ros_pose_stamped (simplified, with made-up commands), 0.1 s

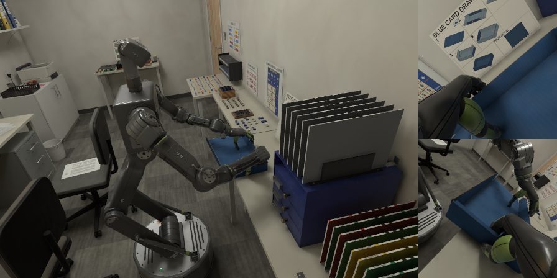R 479 -134 17, -2 7 -100, -15 99 7, 2, tips 16 43 122, 21 61 124, 4 60 123, -12 59 120, -27 63 110. L 552 108 33, 33 -3 -94, -94 9 -34, 80, tips 14 1 124, 21 -94 125, 4 -95 125, -12 -94 121, -28 -94 107. Base. Camera 180 -1100 834, 11 86 -50, 98 -19 -10
right_pose: {position: {x: 0.4793, y: -0.1344, z: 0.0170}, orientation: {x: 0.078, y: -0.996, z: -0.036, w: 0.007}}
right_gripper: {position: 0.0021}
right_thumb: {thumb_x: 0.0158, thumb_y: 0.0433, thumb_z: 0.1220}
right_index: {index_x: 0.0213, index_y: 0.0608, index_z: 0.1242}
right_middle: {middle_x: 0.0039, middle_y: 0.0601, middle_z: 0.1232}
right_ring: {ring_x: -0.0124, ring_y: 0.0593, ring_z: 0.1203}
right_little: {little_x: -0.0274, little_y: 0.0626, little_z: 0.1095}
left_pose: {position: {x: 0.5520, y: 0.1084, z: 0.0328}, orientation: {x: -0.664, y: 0.728, z: -0.126, w: 0.115}}
left_gripper: {position: 0.0803}
left_thumb: {thumb_x: 0.0143, thumb_y: 0.0009, thumb_z: 0.1241}
left_index: {index_x: 0.0208, index_y: -0.0942, index_z: 0.1252}
left_middle: {middle_x: 0.0037, middle_y: -0.0945, middle_z: 0.1252}
left_ring: {ring_x: -0.0122, ring_y: -0.0945, ring_z: 0.1213}
left_little: {little_x: -0.0276, little_y: -0.0940, little_z: 0.1074}
base: {forward: 0.0000, left: 0.0000, turn_left: 0.000}

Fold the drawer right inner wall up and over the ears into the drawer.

right_pose: {position: {x: 0.4806, y: -0.1287, z: 0.0151}, orientation: {x: 0.082, y: -0.996, z: 0.017, w: -0.001}}
right_gripper: {position: 0.0000}
right_thumb: {thumb_x: 0.0169, thumb_y: 0.0593, thumb_z: 0.1150}
right_index: {index_x: 0.0203, index_y: 0.0518, index_z: 0.1212}
right_middle: {middle_x: 0.0039, middle_y: 0.0581, middle_z: 0.1222}
right_ring: {ring_x: -0.0123, ring_y: 0.0579, ring_z: 0.1200}
right_little: {little_x: -0.0273, little_y: 0.0632, little_z: 0.1096}
left_pose: {position: {x: 0.5510, y: 0.1077, z: 0.0249}, orientation: {x: -0.665, y: 0.726, z: -0.131, w: 0.119}}
left_gripper: {position: 0.0790}
left_thumb: {thumb_x: 0.0222, thumb_y: 0.0000, thumb_z: 0.1251}
left_index: {index_x: 0.0218, index_y: -0.0932, index_z: 0.1262}
left_middle: {middle_x: 0.0038, middle_y: -0.0946, middle_z: 0.1252}
left_ring: {ring_x: -0.0121, ring_y: -0.0946, ring_z: 0.1213}
left_little: {little_x: -0.0273, little_y: -0.0946, little_z: 0.1070}
